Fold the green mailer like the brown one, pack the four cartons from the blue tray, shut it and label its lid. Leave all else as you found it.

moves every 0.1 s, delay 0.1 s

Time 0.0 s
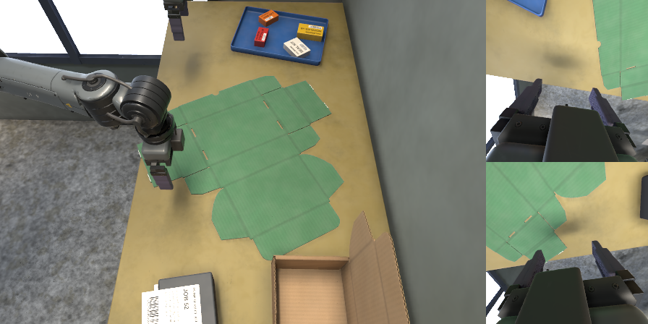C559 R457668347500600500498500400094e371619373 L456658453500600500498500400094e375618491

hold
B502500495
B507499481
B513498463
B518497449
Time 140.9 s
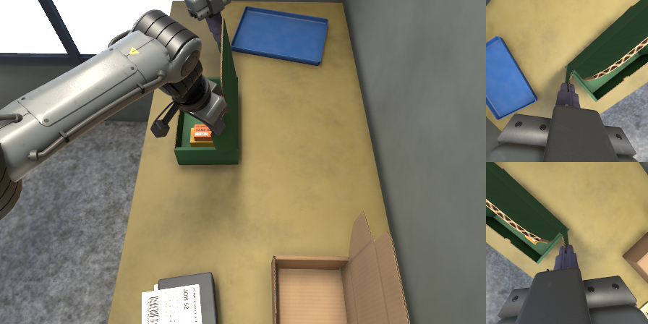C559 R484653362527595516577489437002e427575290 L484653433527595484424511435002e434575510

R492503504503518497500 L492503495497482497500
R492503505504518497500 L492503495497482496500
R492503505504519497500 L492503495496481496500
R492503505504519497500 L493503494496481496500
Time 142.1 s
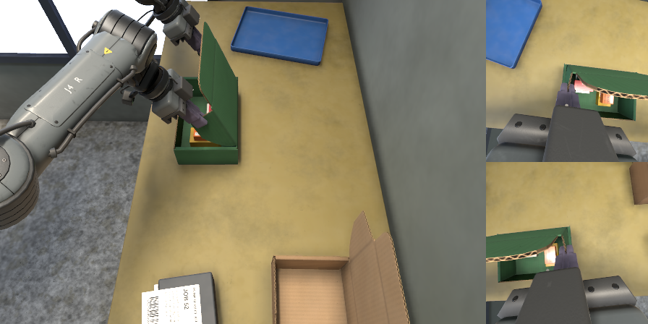C559 R475658369554584501505498400002e426587295 L474658426554584500497501400002e435587499

R488512503502504486500e497493492 L488512498498497486500e485520507
R489510502501501489500e511476499 L490510498499499488500e496500508
R492509502501499490500e522466510 L492509498500500490500e511483500
R495507500500499493500e520474513 L495507500500500493500e513482495
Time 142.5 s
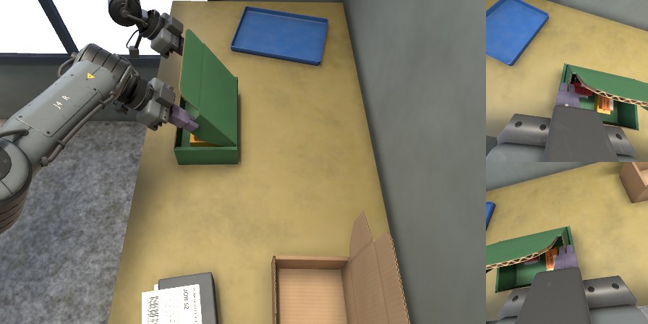C559 R470662370571570499497502400002e426583293 L469662425571571502504498400002e431593501

R497503499500499497500e509488508 L498503500500501497500e506490497
Re502497501 Le500497500
hold
L500500500
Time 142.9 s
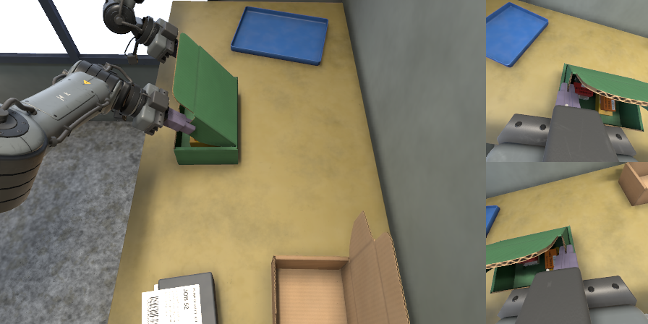C559 R469664370576565500498502400002e431576296 L468664425576566501503498400002e435588500

L500500500500499500540
L499500500500499500540
L499500500500500500540
L500500500500500500540
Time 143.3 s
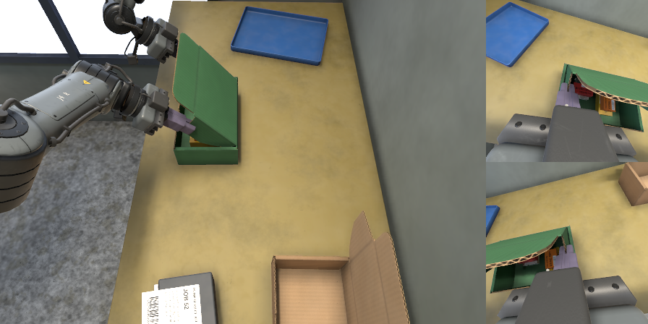C559 R469664370576565500498502400002e431576296 L468664425575566502504498400002e434589500

L500500500500500500540
L500500500500500500540
L500500500500500500540
L499500500500500500540
